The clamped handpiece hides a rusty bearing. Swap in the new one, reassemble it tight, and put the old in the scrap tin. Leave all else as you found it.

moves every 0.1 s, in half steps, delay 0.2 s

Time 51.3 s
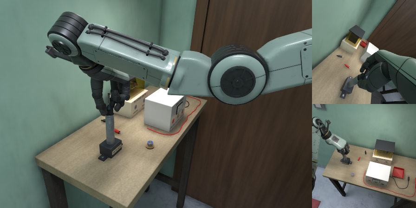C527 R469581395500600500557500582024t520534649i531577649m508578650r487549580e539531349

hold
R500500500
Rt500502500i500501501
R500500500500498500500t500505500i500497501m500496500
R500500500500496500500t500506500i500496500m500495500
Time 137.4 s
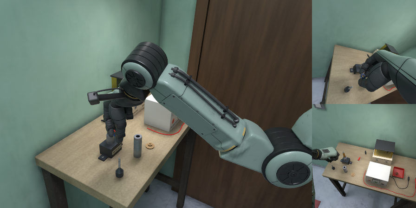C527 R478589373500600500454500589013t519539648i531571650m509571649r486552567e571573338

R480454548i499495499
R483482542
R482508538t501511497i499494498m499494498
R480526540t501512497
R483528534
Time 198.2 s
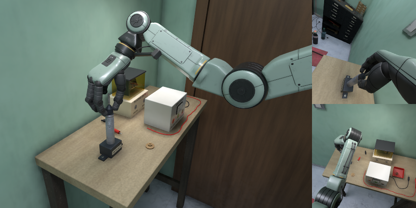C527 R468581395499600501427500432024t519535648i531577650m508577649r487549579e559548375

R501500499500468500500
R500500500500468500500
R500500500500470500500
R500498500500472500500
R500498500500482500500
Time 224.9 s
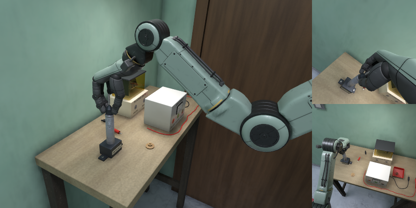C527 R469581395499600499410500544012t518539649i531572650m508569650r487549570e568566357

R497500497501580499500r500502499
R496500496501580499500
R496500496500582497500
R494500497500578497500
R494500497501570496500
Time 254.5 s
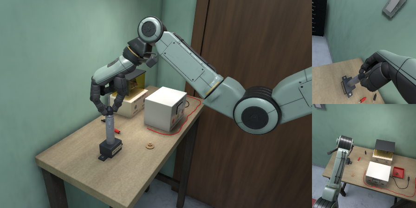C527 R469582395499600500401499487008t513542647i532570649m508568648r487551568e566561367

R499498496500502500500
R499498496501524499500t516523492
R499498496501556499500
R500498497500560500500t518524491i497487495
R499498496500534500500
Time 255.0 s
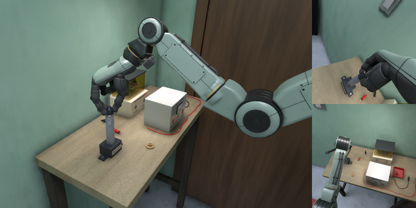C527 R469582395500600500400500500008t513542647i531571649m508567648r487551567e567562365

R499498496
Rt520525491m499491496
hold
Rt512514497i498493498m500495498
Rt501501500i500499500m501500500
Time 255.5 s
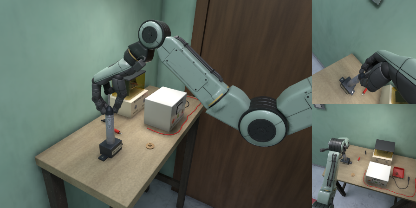C527 R469582395499600500402499521008t513542647i531571649m507567648r487551567e568565361

Rt500499500i500501500m501501500
Rm500501500
Rt501499500i500501500m500501500
Ri500501500m500502500
Rt502496500i500505500m500505500
Rt506492500i500509500m500513500r500498505
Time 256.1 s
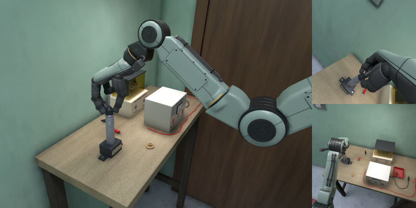C527 R469582395499600500402499521012t511539647i531573650m508568649r487551567e568565361

Rt509487500i500512500m500518500r500498506
Rt507487501i499512500m500516501r500499506
Rt503488501i499512500m500512501r500499507
Rr500499507
hold
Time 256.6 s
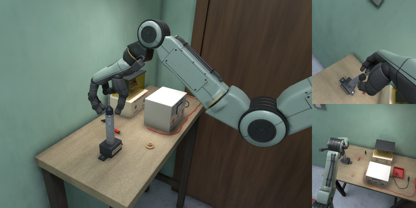C527 R469582395500600500402500521039t519527648i531585650m508586649r487549572e568565360

hold
Rm500501500
hold
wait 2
R500490500
R500472500
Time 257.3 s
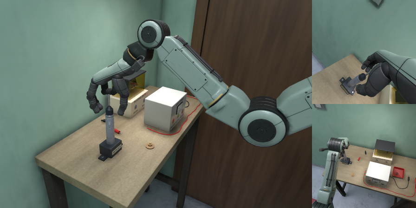C527 R469582395500600500402500521054t519520648i530593650m508593650r487548579e568565361

R500452500
R501432501
R503424500
R504432499
R514450494
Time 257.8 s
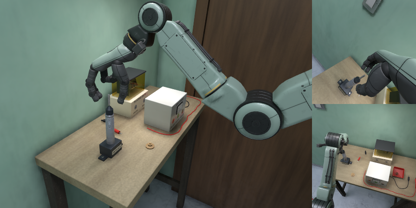C527 R469570395499600500402499521054t519520648i530593650m508593650r487548579e565562362

R531470486
R547486479
R554494477
R548498480
R530502487499500499500
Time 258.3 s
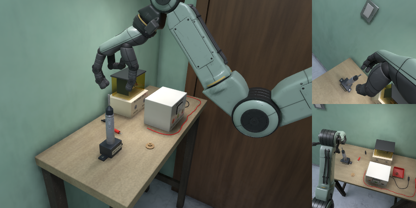C527 R475560392499600500402499521054t519520648i530593650m508593650r487548579e564560363

R513502493
hold
hold
hold
hold
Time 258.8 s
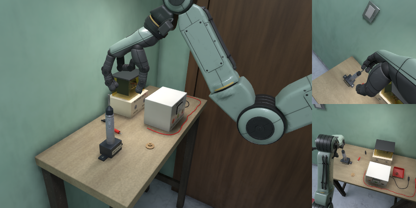C527 R482560389499600500402499522054t519520648i530593650m508593650r487548579e567564361

hold
hold
hold
hold
hold
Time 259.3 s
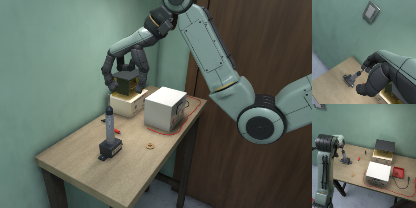C527 R482560389500600500402500521054t519520648i530593650m508593650r487548579e567564361

hold
hold
hold
hold
hold
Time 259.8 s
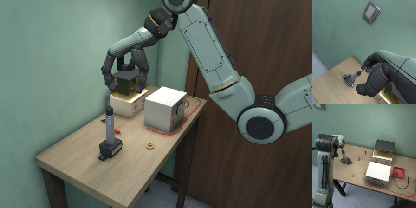C527 R482560389500600500402500521054t519520648i530593650m508593650r487548579e567564361

done
